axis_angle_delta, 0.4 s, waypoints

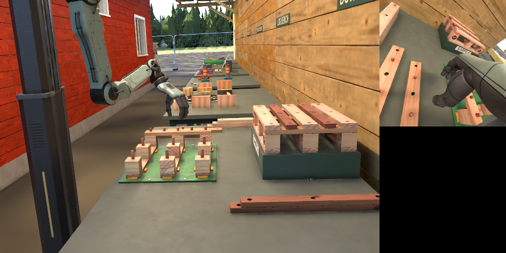R 430 255 133, 2 1 -100, 77 -64 1, 67, tips 20 13 149, 27 99 150, 5 100 150, -17 99 146. Base. Camera 331 -1460 459, 9 97 -22, 99 -10 -5

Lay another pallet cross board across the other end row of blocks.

position: 0.3 1.0 0.0; rotation: 0.02 0.02 -1.00 9.9; gripper: 6.8; thumb: 0.0 0.0 0.0; index: 0.0 0.0 0.0; middle: 0.0 0.0 0.0; ring: 0.0 0.0 0.0
base: 0.0 0.0 0.0
